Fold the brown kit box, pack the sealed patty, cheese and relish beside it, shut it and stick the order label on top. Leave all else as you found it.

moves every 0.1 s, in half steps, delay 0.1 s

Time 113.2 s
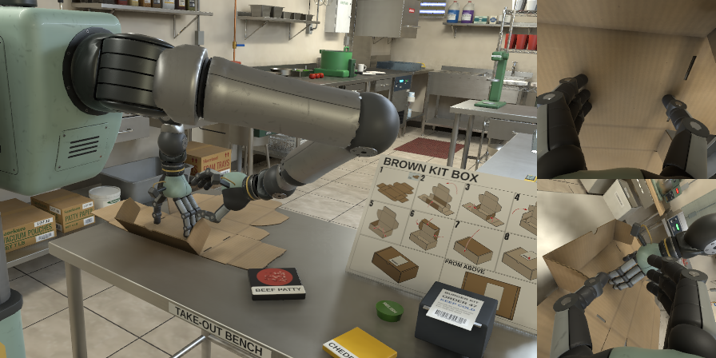C517 R464597533422543546487418556057t500463645i523538646m500538647r477538647e539527435 L440630564501600500414501551107t500563645i523438647m500439647r477439647e378518569

R585490467529476461500e505456462
R606504465529474464500 Lt500485502i500502501
R608530466522478473500t500499500
R602556469510488483500 Li500503501
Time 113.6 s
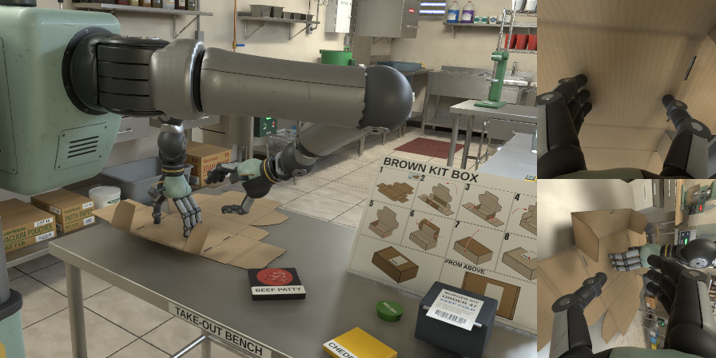C517 R483596526428555543456417533058t500461645i523538646m500538647r477538647e540520426 L440630564501600500414501551107t500563644i523438646m500439646r477440646e377518569

R592574473501496489500 Lr500503501
R590580474498498492500 Lm500504501
R577578476497500494500
R563574482496500495500 Li500504501
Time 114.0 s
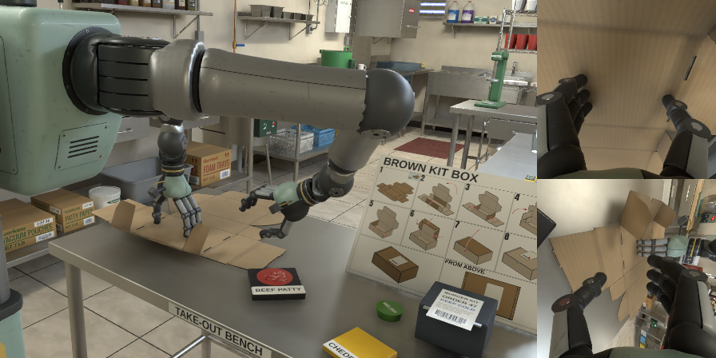C517 R503612519431560541448420530059t500461645i523538646m500538647r477538647e540524427 L440630564501600500414501551107t500563644i523438646m500439646r477440646e377518569

R531560494497500496500 Lt500484503r500502501
R499544506e497510526
R482526513e499510522 Li500504501m500504501
R476510514e498504512
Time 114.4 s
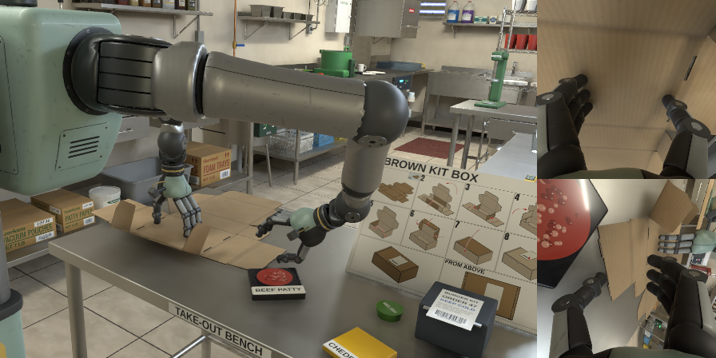C517 R508624518432561540447421531059t500461645i523538646m500538647r477538647e539527433 L440630564501600500414501551106t500563645i523438646m500439646r477440646e377518569

R481504510e500504509
Li500505501r500501501
Rt500497500
hold
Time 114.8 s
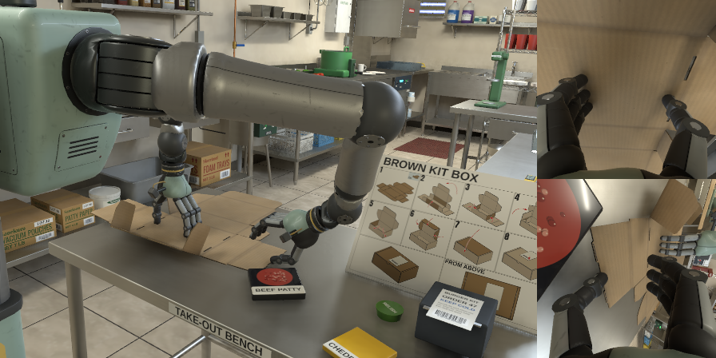C517 R506624520432562540447421531057t500463645i523538646m500538647r477538647e539527433 L440630564501600501414500551106t500563645i523438646m500439646r477440647e377518569

Rt500496500 Lt500483502
R496500503 Li500505501r500500501
R493500505t500496500
Rt500496501 Li500506501
Rt500496501
Rt500496501
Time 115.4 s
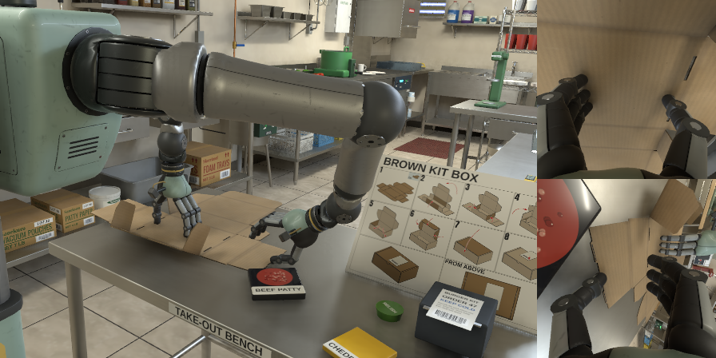C517 R506624520433562540446422531058t500461644i523538646m500538647r477538647e539527434 L440630564501600501414500551106t500563645i523438646m500439646r477440647e377518569

Lm500504502r500499501
Rt500496501
R493500505 Li500506502
R486498508
R485490510500500500500t500496501 Lm500505501
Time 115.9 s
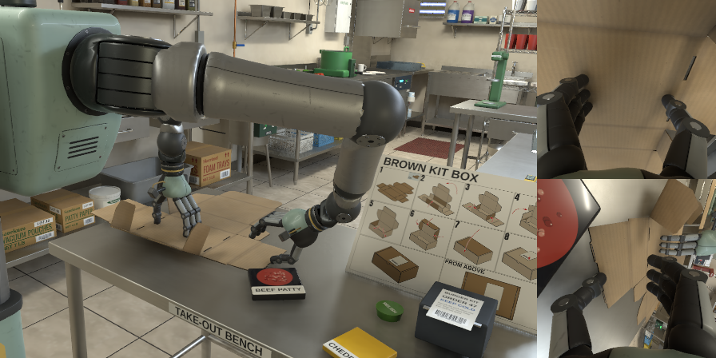C517 R505624520433562540446422532060t500460645i523538646m500538647r477538647e539527434 L440630564501600501414501551106t500562645i523440647m500439647r477440647e377518569

R484480507500500500500 Lr500499500
R483470509499500497500t500500501 Lt500484503
R483462511497500496500t500504500 Li500504501r500498500
R477456512495500493500t500507500 Lt500485503
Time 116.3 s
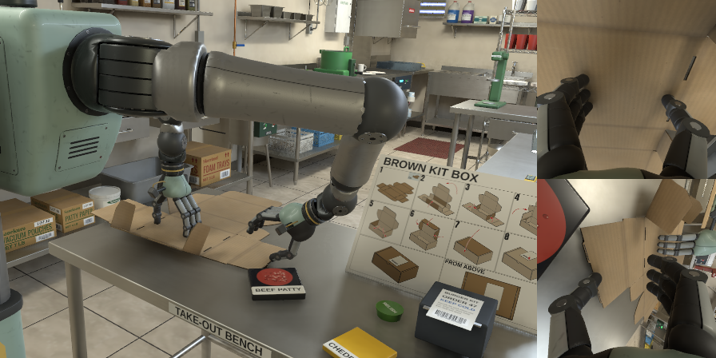C517 R503620521435565539444424533068t500452646i523538646m500538647r477538647e540524432 L440630564501600500414501551105t500562645i523440647m500439647r477440647e377518569

R470454518496498491500t500510500 Lm500504500r500498499
R463452521495498493500t500512500
R461454524496500495500t500513499 Li500503501m500504500r500497499
R476464535502500501500t500514499 Lt500485502i500503501
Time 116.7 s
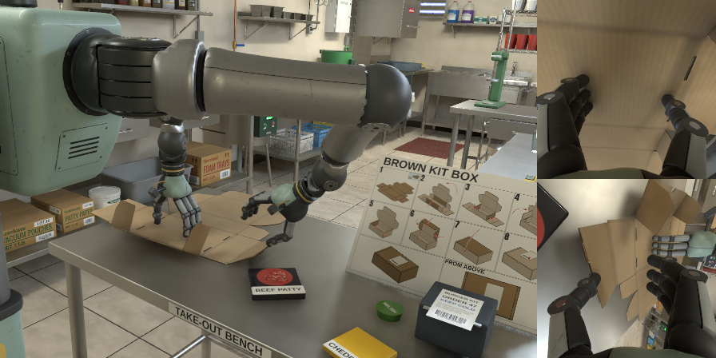C517 R499610524440571536439430537065t500454645i523538646m500538647r477538647e540519433 L440630564501600500414500551105t500563645i523440647m500440647r477439647e377518569

R501480548505498507500t500512499 Lr500501500
R525496562506498510500t500501500e496508553 Lt500486502i500503501r500501500
R538508576507500513500t500497500e492514569 Li500503501
R541520582507500513500t500495500e486526579 Lt500487502
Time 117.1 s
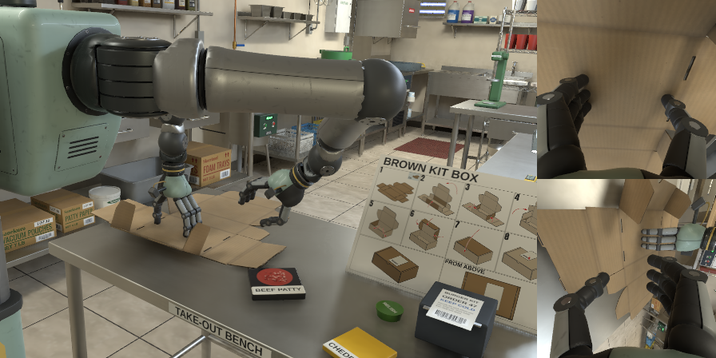C517 R501607536436567537442426534055t500465645i523538646m500538647r477538647e539520443 L440630564500600500414500551105t500562645i523440646m500439646r477438646e378518569

R536530579506500510500e480534581
R515546568506502506500e479542571
R492568552 Lt500488501i500502501
R479566534 Lr500501500
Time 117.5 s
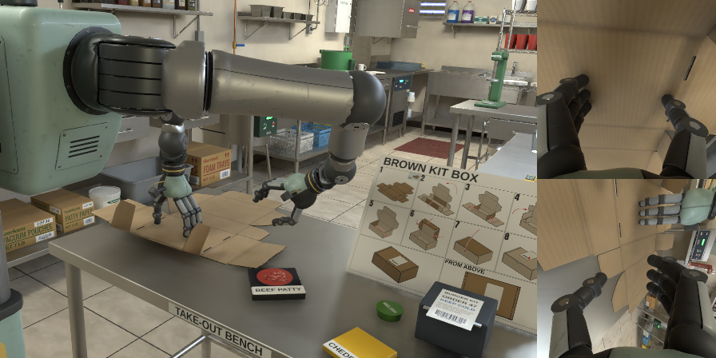C517 R506615551432561540447421531058t500461645i523538646m500538647r477538647e534529459 L440630564500600500414500551105t500562645i523440646m500440646r477439646e378518569

R477548521 Lm500503501
R479526513 Lt500488502i500501502r500501501
R478512511
R483504509500500500500 Lr500502501
